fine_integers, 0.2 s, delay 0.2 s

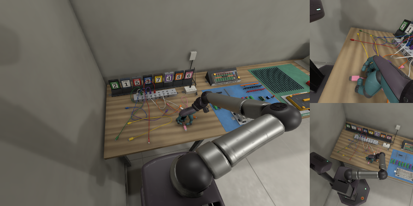R 359 -126 15, -44 14 -89, 30 95 0, 13, tips 17 27 106, 17 67 108, 7 43 74, -10 40 66, -21 40 59. Base. Camera 15 137 762, 60 -12 -79, -19 -98 0
35937,-12641,1544,-4061,-26345,-1046,1279,1749,2721,10629,1748,6656,10751,651,4343,7398,-970,3988,6563,-2112,3950,5909,0,0,0

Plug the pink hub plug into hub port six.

35251,-12989,988,-1381,-26568,-258,1290,1735,2720,10626,1721,6662,10744,651,4347,7413,-980,4034,6507,-2090,3953,5916,-11,-11,1
